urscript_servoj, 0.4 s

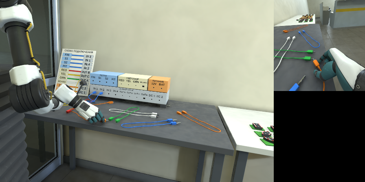R joints -31 18 106 -35 -85 160, 203 -472 15, 47 -41 -78, -66 -75 -1, 17, tips 16 24 124, 15 69 126, 7 43 69, -10 41 61, -22 40 55. Torso joints 417. Base. Camera -743 -567 395, 97 -9 -23, -8 -99 6
servoj([-0.5388, 0.3133, 1.8517, -0.6090, -1.4913, 2.7857])
rq_move(210)
set_thumb([0.016, 0.024, 0.124])
set_index([0.015, 0.069, 0.126])
set_middle([0.007, 0.043, 0.069])
set_ring([-0.010, 0.041, 0.061])
set_little([-0.022, 0.040, 0.055])
set_torso([0.417])
set_base([0.000, 0.000, 0.0000])

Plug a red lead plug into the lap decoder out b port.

servoj([-0.5660, 0.4599, 1.9460, -0.5082, -1.4200, 2.6505])
rq_move(212)
set_middle([0.007, 0.042, 0.073])
set_ring([-0.010, 0.040, 0.066])
set_little([-0.021, 0.040, 0.058])
set_base([0.000, 0.000, -0.0001])
